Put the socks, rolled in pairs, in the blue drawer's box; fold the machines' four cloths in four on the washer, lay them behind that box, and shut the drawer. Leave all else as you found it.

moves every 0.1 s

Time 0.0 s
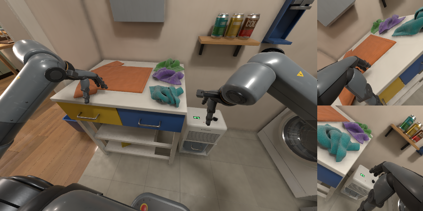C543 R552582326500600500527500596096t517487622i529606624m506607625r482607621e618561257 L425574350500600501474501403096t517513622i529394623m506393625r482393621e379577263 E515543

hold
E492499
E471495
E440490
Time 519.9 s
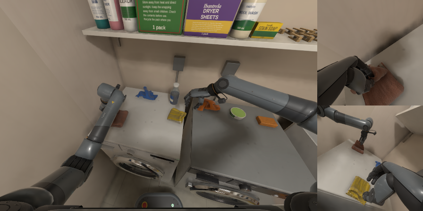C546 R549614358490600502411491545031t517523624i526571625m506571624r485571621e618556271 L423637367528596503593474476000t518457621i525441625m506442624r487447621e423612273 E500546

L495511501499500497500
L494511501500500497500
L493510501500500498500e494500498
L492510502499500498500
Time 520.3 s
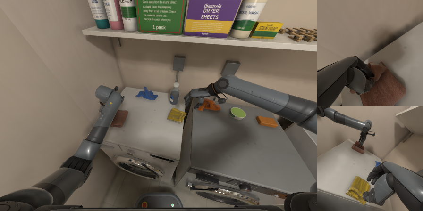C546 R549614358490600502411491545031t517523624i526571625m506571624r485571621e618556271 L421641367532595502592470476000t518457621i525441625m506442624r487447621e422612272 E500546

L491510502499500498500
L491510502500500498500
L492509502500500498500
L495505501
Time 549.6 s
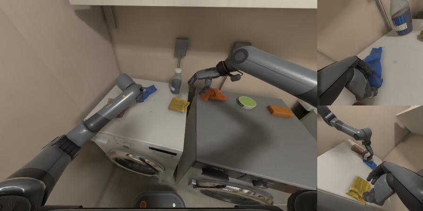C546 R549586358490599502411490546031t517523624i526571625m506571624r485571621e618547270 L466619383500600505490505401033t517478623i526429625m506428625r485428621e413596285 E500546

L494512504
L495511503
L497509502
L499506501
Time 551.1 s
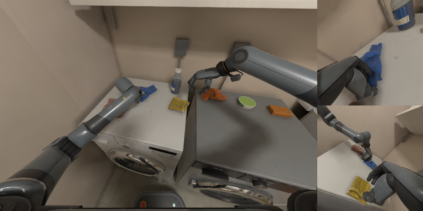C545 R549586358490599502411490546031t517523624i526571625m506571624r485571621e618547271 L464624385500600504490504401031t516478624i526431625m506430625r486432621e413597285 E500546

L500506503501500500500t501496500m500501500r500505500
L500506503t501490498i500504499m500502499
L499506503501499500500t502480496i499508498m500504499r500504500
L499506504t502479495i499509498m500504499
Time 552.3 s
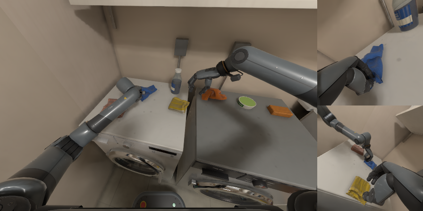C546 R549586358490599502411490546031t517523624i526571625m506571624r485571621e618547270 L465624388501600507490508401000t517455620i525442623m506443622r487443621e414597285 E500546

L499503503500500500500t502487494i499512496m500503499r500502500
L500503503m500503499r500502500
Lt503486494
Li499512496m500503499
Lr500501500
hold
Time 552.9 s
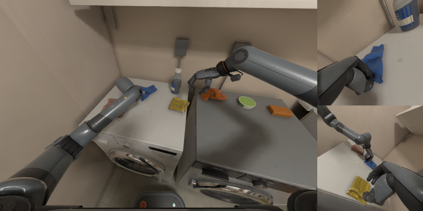C545 R549586358490599502411490546031t517523624i526571625m506571624r485571621e618547270 L465624389501600508490508401000t517455620i524443624m506444623r487445621e414597286 E500546

Lt503485494m500504499r500501500
Li499512495
Li499513495r500501500
Lt503484493r500501500
L500502500m500504498
L501496500500501500500i499514495r500501500
L501489499
L502483499501502500500
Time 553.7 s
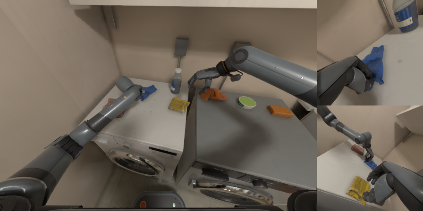C546 R549586358490600502411490546031t517523624i526571625m506571624r485571621e619547270 L465622388501600508489508401000t517455620i524442624m506444623r487447621e414597286 E500546

L502480498501502500500m500505499
L503479498502503500500
L503479497502504500500
L504475496504505499500t503483492i499515494m500505498r500501500
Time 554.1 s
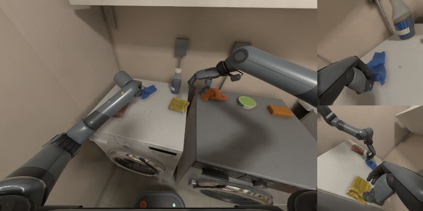C546 R549586358490599502411490546031t517523624i526571625m506571624r485571621e618547270 L466614388501599510485510402000t517455621i524443625m506445624r487447621e413595287 E500546

L505471494505506498500
L506469492506507498500e489494498
L506467492507507497500
L506466492507507497500
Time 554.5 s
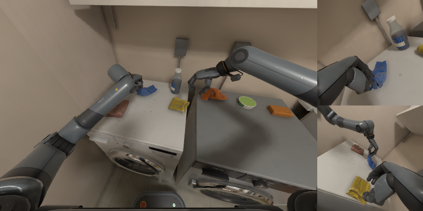C546 R549586358490599502411490546031t517523624i526571625m506571624r485571621e618547270 L469599385506598520475521405000t517455621i524443624m506445624r487448621e409592286 E500546

L506467492507508498500
L506467492508508498500
L506466492508508497500
L506467492507508497500
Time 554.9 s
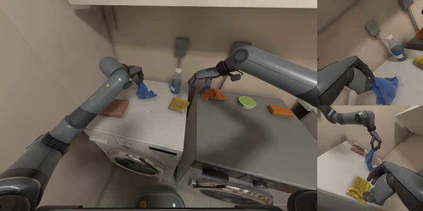C546 R549586358490599502411490546031t517523624i526571625m506571624r485571621e618547270 L472585381512595530465532412000t517455621i524443624m506445624r487448621e406590285 E500546

L506467491507508497500
L505469491507507497500
L505470491506507496500
L506470490506508495500
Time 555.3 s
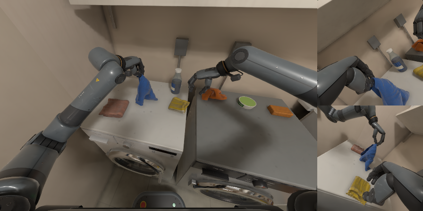C546 R549586358490599502411490546031t517523624i526571625m506571624r485571621e618547270 L474572378519591537458542419000t517455621i524443624m506445624r487448621e404588285 E500546

L505471489506508495500
L504472489506507495500
L505471489506507495500
L505471489506508496500
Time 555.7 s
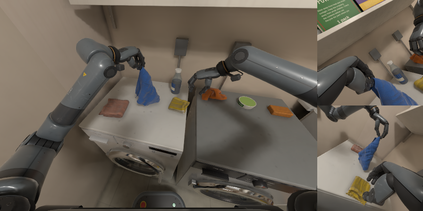C546 R549586358490599502411490546031t517523624i526571625m506571624r485571621e619547270 L477558373532585543452553430000t516455621i524443624m506445624r487448621e402587285 E500546

L506471489506508496500
L505471490506508495500
L505472490506508495500
L505472489506507495500
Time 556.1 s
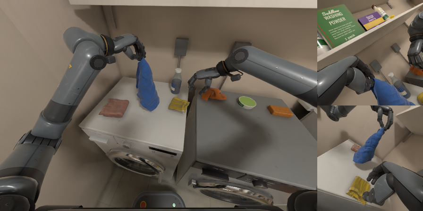C546 R549586358490599502411490546031t517523624i526571625m506571624r485571621e618547270 L480545369543578546448563442000t516455621i524443624m506445624r487448621e402585286 E500546

L505474490506507496500
L503483494504504497500
hold
hold
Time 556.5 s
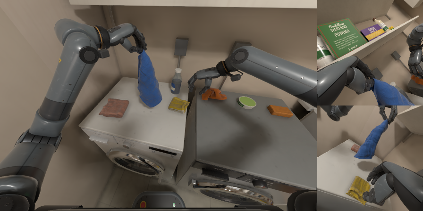C546 R549586358490599502411490546031t517523624i526571625m506571624r485571621e618547270 L481537366549573548448568449000t516455621i524443624m506445624r487448621e402584287 E500546

hold
hold
hold
hold
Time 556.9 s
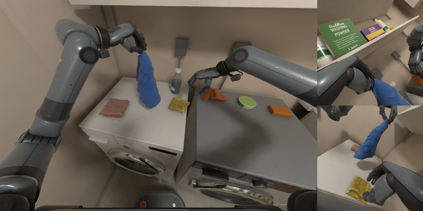C546 R549586358490599502411490546031t517523624i526571625m506571624r485571621e619547270 L481537366549573547448568449000t516455621i524443624m506445624r487448621e402584287 E500546

hold
hold
hold
hold
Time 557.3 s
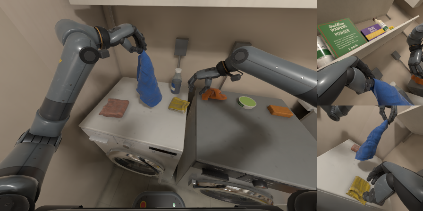C546 R549586358490599502411490546031t517523624i526571625m506571624r485571621e619547270 L481537366549573547448568448000t516455621i524443624m506445624r487448621e402584287 E500546

hold
hold
hold
hold
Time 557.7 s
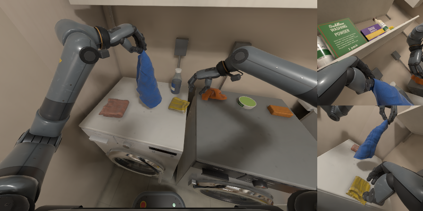C546 R549586358490599502411490546031t517523624i526571625m506571624r485571621e619547270 L481537366549573547448568448000t516455621i524443624m506445624r487448621e402584287 E500546

hold
hold
hold
hold
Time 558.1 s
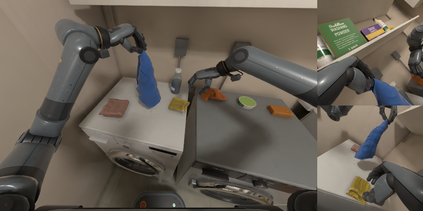C546 R549586358490599502411490546031t517523624i526571625m506571624r485571621e619547270 L481537366549573547448568448000t516455621i524443624m506445624r487448621e402584287 E500546

hold
hold
hold
hold
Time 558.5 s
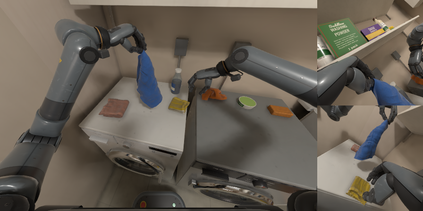C546 R549586358490599502411490546031t517523624i526571625m506571624r485571621e619547270 L481537366549573547448568448000t516455621i524443624m506445624r487448621e402584287 E500546

hold
hold
hold
hold
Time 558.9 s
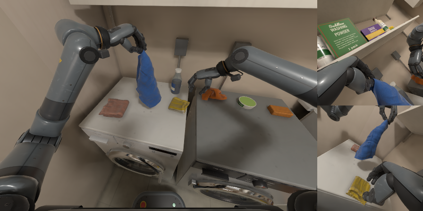C546 R549586358490599502411490546031t517523624i526571625m506571624r485571621e619547270 L481537366549573547448568448000t516455621i524443624m506445624r487448621e402584287 E500546

hold
hold
hold
hold
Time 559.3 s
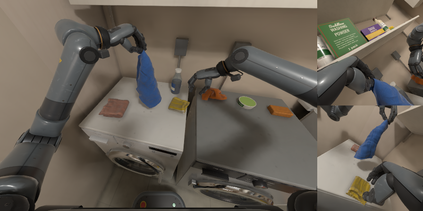C546 R549586358490599502411490546031t517523624i526571625m506571624r485571621e619547270 L481537366549573547448568448000t516455621i524443624m506445624r487448621e402584287 E500546

hold
hold
hold
hold
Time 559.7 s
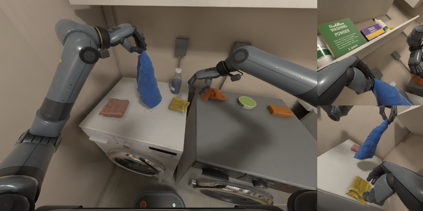C546 R549586358490599502411490546031t517523624i526571625m506571624r485571621e619547270 L481537366549573547448568448000t516455621i524443624m506445624r487448621e402584287 E500546

hold
hold
hold
hold
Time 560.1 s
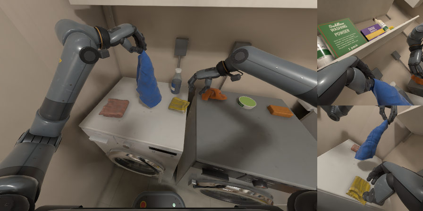C546 R549586358490599502411490546031t517523624i526571625m506571624r485571621e619547270 L481537366549573547448568448000t516455621i524443624m506445624r487448621e402584287 E500546

L499500502497497497500
L497500504495493493500
L496501505494492491500
L497501504494492491500
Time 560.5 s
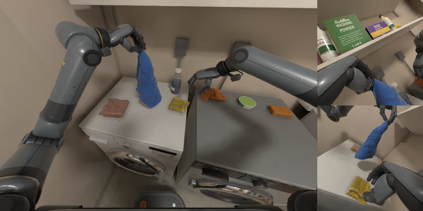C546 R549586358490599502411490546031t517523624i526571625m506571624r485571621e618547270 L480537367551572547458569440000t516455621i524443624m506445624r487448621e403586287 E500546

L497501504493492492500
L497501504493491492500
L497501505494491492500
L497501505494492492500
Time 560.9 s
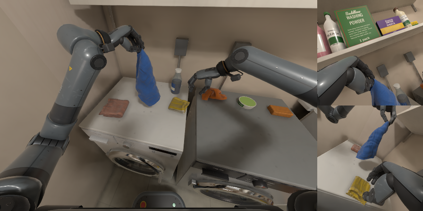C546 R549586358490600502411490546031t517523624i526571625m506571624r485571621e618547270 L479538369554570546475566429000t516455621i524443624m506445624r487448621e406589287 E500546

L496501504494492491500
L496501504494491491500
L497501504494491492500
L498501504493492492500
